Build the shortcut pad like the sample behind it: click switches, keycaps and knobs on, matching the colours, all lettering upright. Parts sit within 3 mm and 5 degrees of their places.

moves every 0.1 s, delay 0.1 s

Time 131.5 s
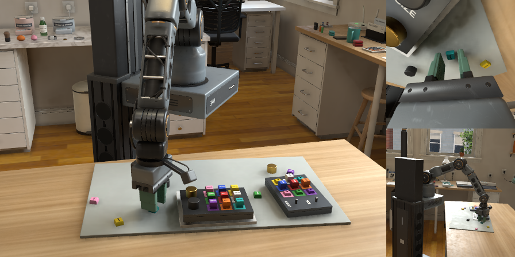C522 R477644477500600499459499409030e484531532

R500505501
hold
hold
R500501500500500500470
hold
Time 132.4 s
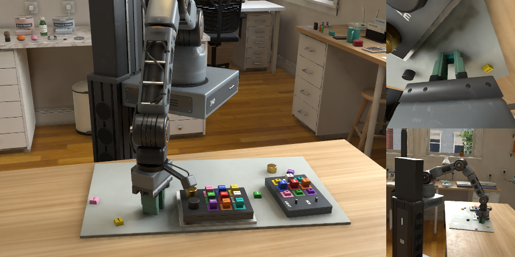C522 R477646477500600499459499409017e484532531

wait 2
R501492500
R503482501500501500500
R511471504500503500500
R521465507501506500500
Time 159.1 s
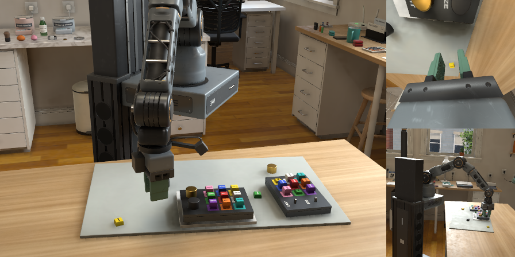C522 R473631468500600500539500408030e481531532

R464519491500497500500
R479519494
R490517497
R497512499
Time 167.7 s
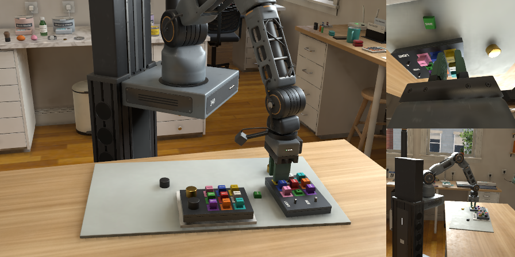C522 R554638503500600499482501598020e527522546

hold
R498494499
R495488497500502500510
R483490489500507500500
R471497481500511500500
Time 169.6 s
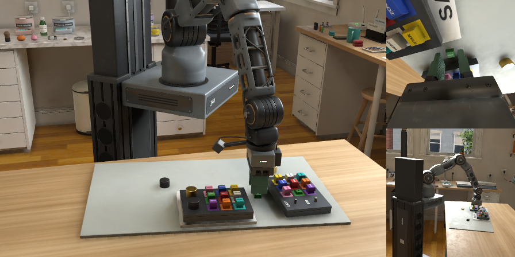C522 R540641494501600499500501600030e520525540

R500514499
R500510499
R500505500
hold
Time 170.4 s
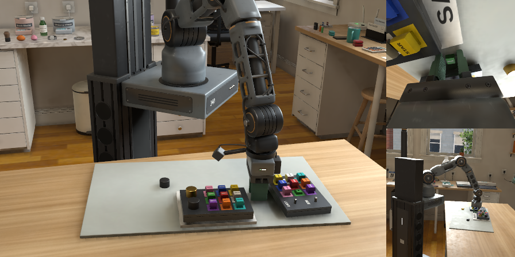C522 R540646494501600500500500600018e520528539

hold
hold
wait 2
R500492500
R500483500500499500500
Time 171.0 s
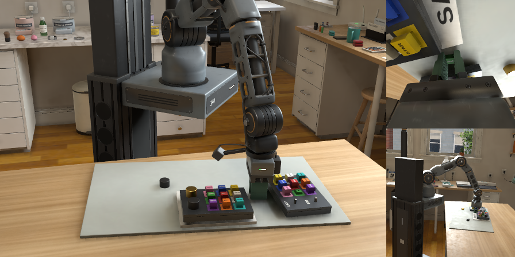C522 R540644494501600500500500600017e520527539

R503478500500490500500
R506478499500479500500
R507484499500471500500
R508491498500465500500
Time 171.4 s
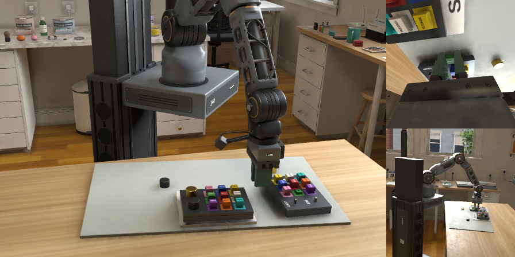C522 R542635494501600499472501596017e520521543

R509495498500463500500
R510497498500463500500
R509498498500464500500
R509499498500464500500
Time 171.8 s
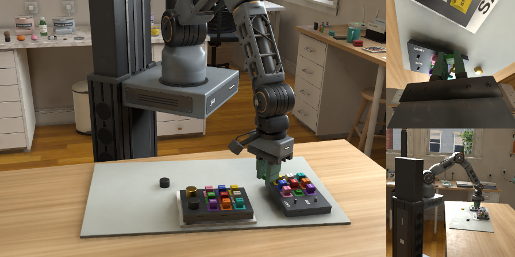C522 R546633493500600500425501566017e521521544

R509499498500463500500
R509500498500463500500
R509501499500463500500
R509501498500463500500
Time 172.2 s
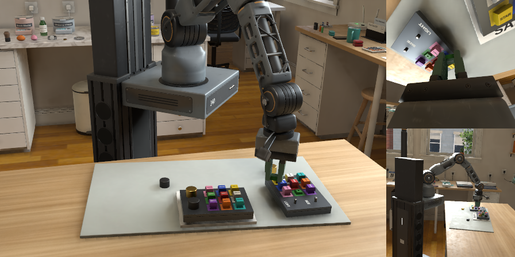C522 R550632492500600500401500515017e523522544

R510500498500463500500
R509501499500464500500
R509501498500464500500
R509502498500463500500
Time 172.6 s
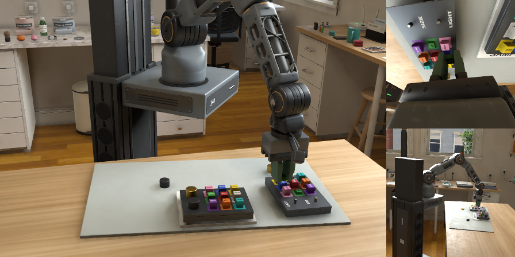C522 R554632492500600500408500460017e525524544

R509502498500463500500
R509501498500463499500
R509502499500463499500
R509502499500463500500
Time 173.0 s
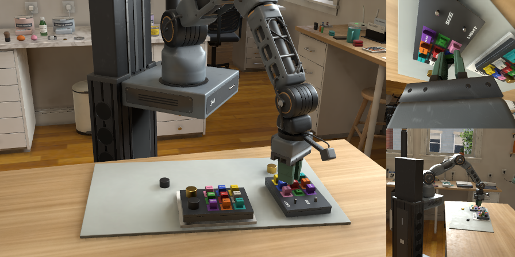C522 R558632491501600500444500417017e527525544

R509503498500463500500
R509503498499464500500
R508504499499468500500
R507504499500473500500
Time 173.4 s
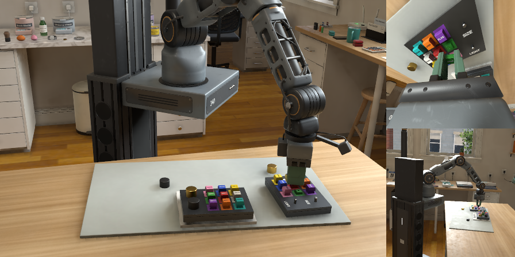C522 R562633490500600499495499400017e529528543

R505504498500481500500
R503504499500487500500
R502504500500493500500
R501504500500497500500
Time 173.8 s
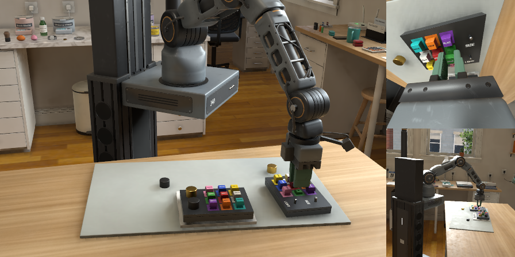C522 R564635490500600499517499401017e530529543

hold
hold
R500501500500500500500
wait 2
R499504500
R499508500
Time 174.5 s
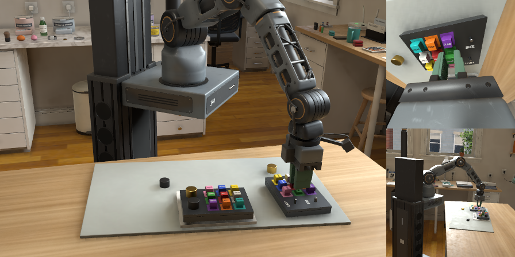C522 R564636490500600499518499402017e530530543

R500508500
R500507500
R500505500
R500504500
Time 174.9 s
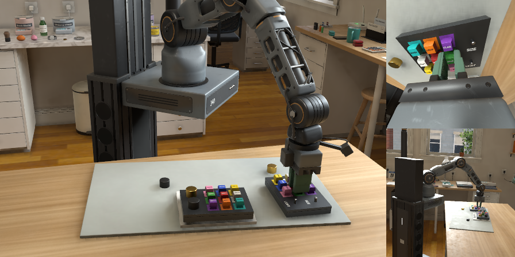C522 R564638490500600499518499402017e531532542

hold
hold
R500507500
R500512500
R500514500
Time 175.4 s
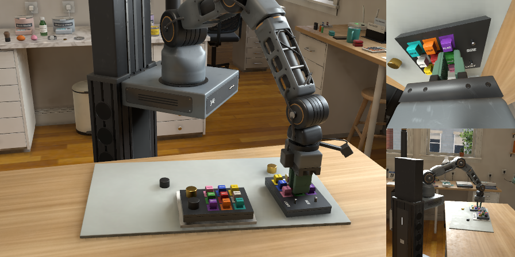C522 R564638490500600499518499402017e531532542

hold
R500507500
R500501500
R500499500
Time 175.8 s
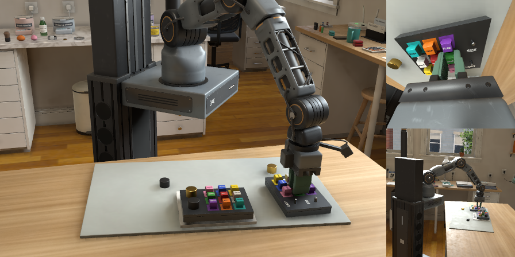C522 R564638490500600499518499402017e531532542

hold
R500498500
hold
hold
R500498500500500500510
R500498500500500500503
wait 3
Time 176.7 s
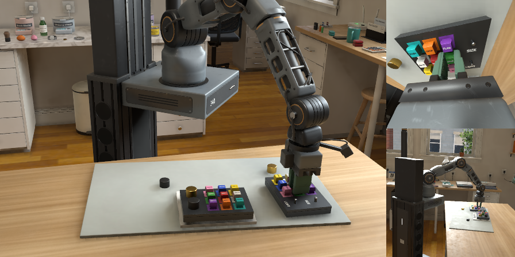C522 R564638490500600499518499402020e530531542

hold
hold
hold
hold
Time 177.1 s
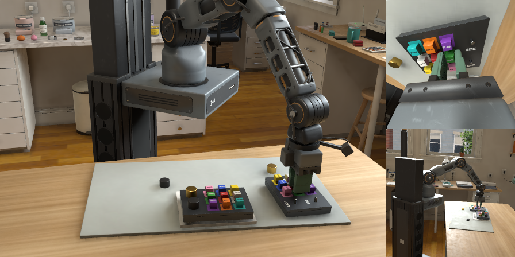C522 R564638490500600499518499402020e530531542

R500495501
R499488505500500500518
R495488518
R492492532
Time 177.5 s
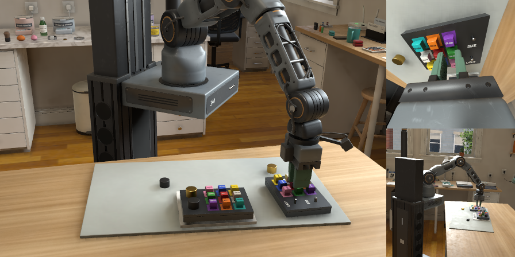C522 R563634493500600499518499402020e530526545

R490496542
R488499547
R487502548
R488506547
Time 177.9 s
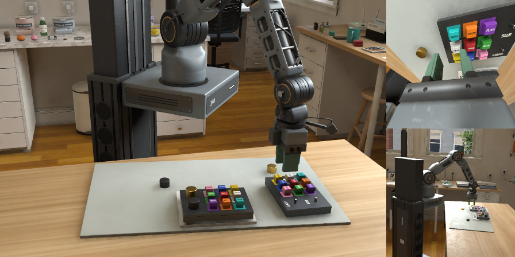C522 R558633513500600499518499402038e529515553

R490511540
R492516531
R495517518
R497515509
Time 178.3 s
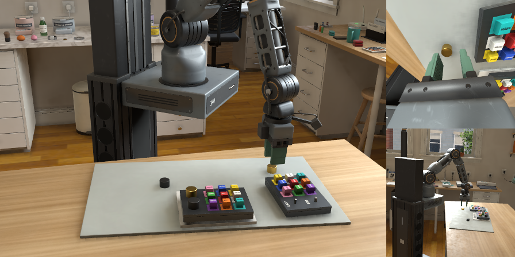C522 R554638527500600499518499402038e531514556

R499510503
R500506501
hold
hold
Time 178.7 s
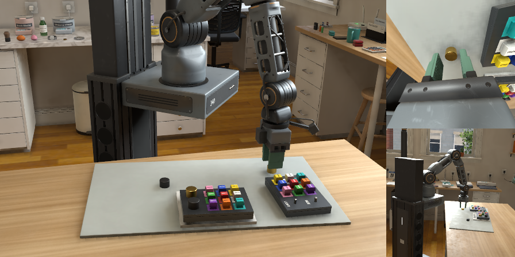C522 R554641528500600499518499402038e532516555

hold
R500505499
R500510499
R500510499
R500508500
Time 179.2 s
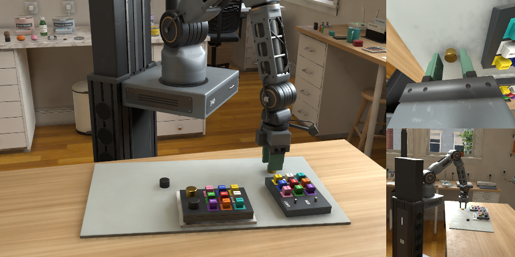C522 R554643528500600500518500402038e533518554

hold
hold
R500501500500500500462
hold
hold
